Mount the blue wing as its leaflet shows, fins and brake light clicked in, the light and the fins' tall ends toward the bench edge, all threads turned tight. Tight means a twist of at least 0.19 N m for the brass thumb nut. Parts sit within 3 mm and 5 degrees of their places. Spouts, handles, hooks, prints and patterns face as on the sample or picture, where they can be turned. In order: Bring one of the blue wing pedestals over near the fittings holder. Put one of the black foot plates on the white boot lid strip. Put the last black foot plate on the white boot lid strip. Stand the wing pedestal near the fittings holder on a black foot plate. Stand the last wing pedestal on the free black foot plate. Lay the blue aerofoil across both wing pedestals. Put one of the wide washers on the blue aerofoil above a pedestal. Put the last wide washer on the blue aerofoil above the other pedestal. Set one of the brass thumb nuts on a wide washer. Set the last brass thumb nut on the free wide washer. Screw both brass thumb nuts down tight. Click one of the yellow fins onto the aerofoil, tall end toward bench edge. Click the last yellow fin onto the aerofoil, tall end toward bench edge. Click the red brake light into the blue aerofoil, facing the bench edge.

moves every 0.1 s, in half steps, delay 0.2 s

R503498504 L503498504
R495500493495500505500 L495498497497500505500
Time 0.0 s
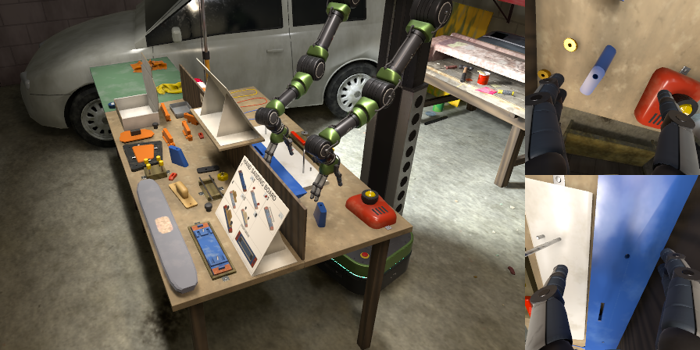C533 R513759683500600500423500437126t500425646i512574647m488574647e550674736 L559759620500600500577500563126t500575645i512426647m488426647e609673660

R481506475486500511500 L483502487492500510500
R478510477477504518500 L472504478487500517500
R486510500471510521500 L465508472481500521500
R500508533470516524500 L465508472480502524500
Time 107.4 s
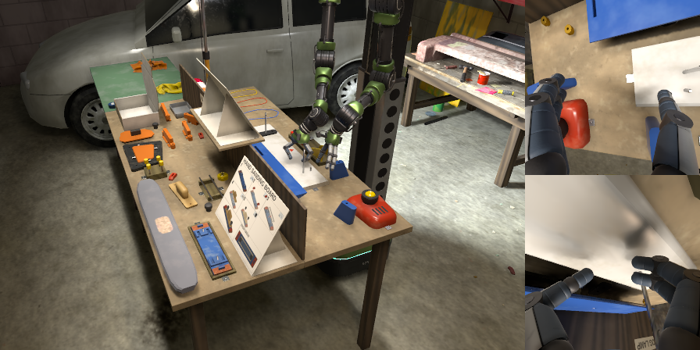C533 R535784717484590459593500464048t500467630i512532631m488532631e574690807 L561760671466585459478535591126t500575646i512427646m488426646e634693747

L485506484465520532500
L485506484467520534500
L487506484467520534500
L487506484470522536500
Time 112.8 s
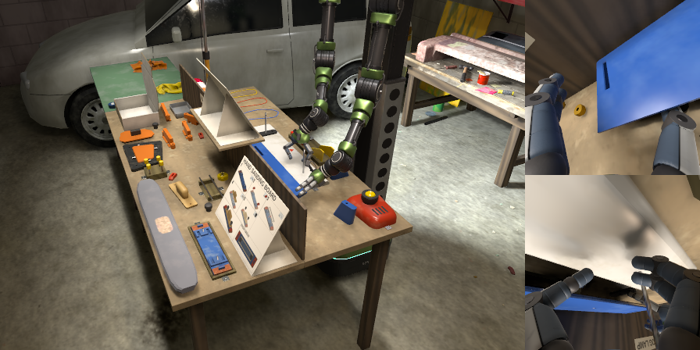C533 R535784717484590459593500464048t500467630i512532631m488532631e574690807 L530779644418536455483561578126t500575645i512426646m488426647e611691711

L530504464
L535504468
L538502473
L541504477t500502499
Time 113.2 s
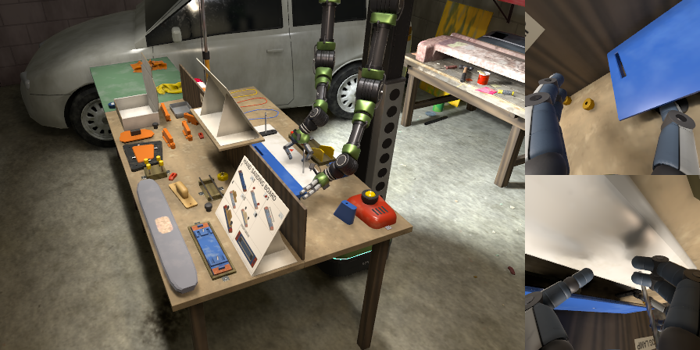C533 R535784717484590459593500464048t500467630i512532631m488532631e574690807 L534779638418536454483561578126t500575646i512426646m488426647e610690707

L544504484
L547504490
L548502496
L547502502t500504498
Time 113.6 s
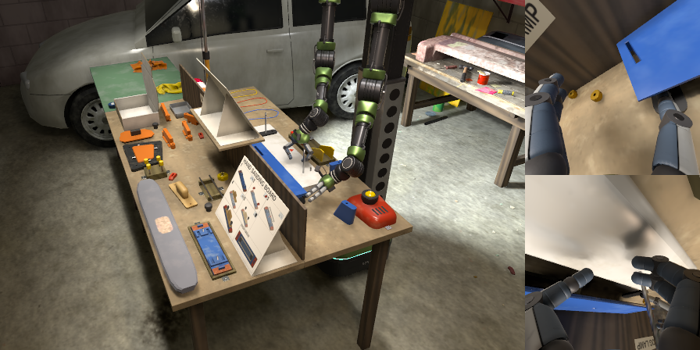C533 R535784717484590459593500464048t500467630i512532631m488532631e574690807 L540779634418535454483561578126t500574646i512426646m488426647e612689704

L548504508
L547504512
L547504516t500505497
L548504518t500506497
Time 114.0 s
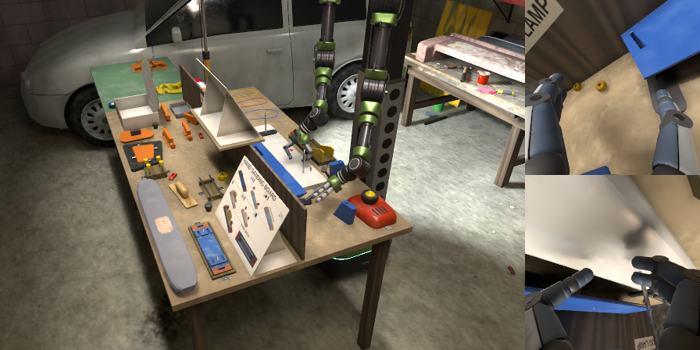C533 R535784717484590459593500464048t500467630i512532631m488532631e574690807 L547779633419535454483561577126t500573646i512426646m488426647e615690705

L546504518
L546502518t500507497
L546504518t500507497
L548504518
